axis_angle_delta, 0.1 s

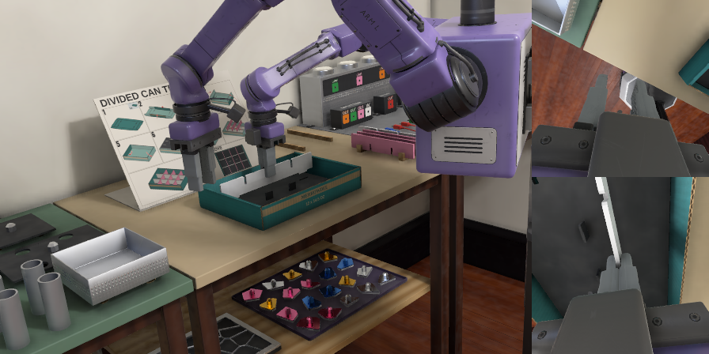R 542 -47 862, 0 0 -100, 93 -37 0, 4. L 500 304 963, 0 0 -100, -7 -100 0, 32. Base. Camera -130 1225 1335, 45 -84 -32, -89 -44 -9

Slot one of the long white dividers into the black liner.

right position: 0.0 0.0 -1.3; rotation: 0.39 -0.92 -0.10 0.1; gripper: 0.6
left position: 0.0 0.0 0.0
base: 0.0 0.0 0.0
